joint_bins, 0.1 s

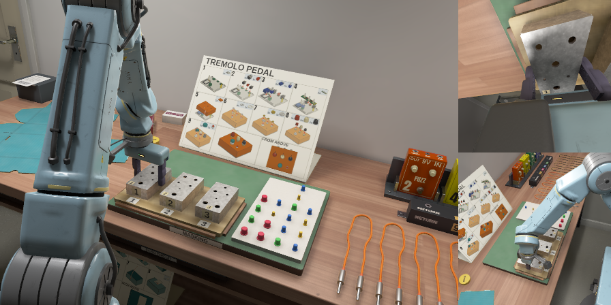R joints -19 31 5 114 -14 40 16, 485 178 922, 0 0 -100, -1 -100 0, 59. Torso joints 520. Base. Camera -200 -325 1441, 82 32 -47, 39 -92 6

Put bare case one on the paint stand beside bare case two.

128 128 128 128 128 128 128 246 128 128 128 128
